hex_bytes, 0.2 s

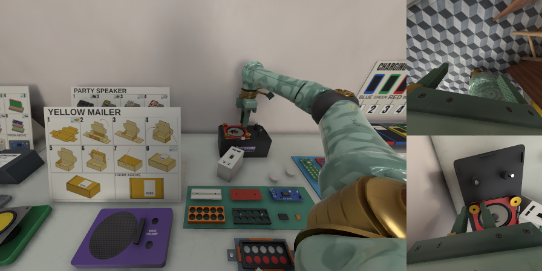R 185 332 599, 0 100 0, 4 0 -100, 28. L -416 629 -128, 0 100 0, 59 0 81, 110. Base. Head -44 34. Camera 1269, 0 56 83, 100 0 0

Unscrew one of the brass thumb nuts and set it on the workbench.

7FD8038037FD7FF82ADB7800800800800800800000800800800800800
